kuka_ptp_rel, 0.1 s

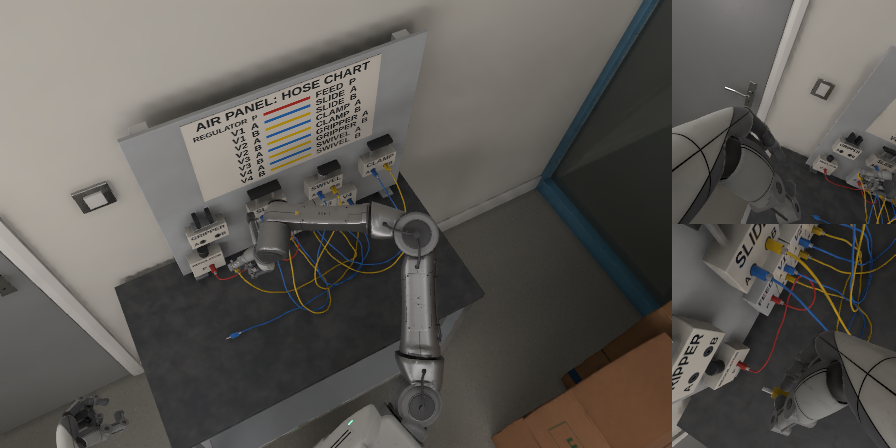R joints 117 66 -104 94 -65 63 -25, 651 -123 229, 43 69 -58, -5 -62 -78, 0, tips 18 41 122, 19 63 123, 7 48 68, -11 47 60. L joints 99 110 -61 108 -53 60 -115, 463 279 448, 15 -80 -59, -97 -24 8, 13, tips 16 -30 122, 18 -72 123, 7 -47 80, -11 -43 71. Torso joints 525. Base. Camera 9 137 1598, 36 -35 -87, -66 -75 2

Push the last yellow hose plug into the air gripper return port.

R: PTP_REL {A1 -1.52, A2 -1.19, A3 0.32, A4 -3.24, A5 1.33, A6 0.08, A7 -0.58}
R: GRIP(0.3)
L: GRIP(13.0)
